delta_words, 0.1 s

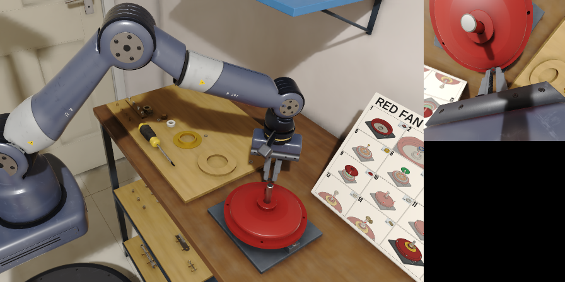R 165 631 673, 0 100 0, -98 0 19, 10. Base. Camera 715, 2 62 79, 100 -3 0

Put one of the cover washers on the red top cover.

R right 1 down 7 away 5 close 2 B500500500
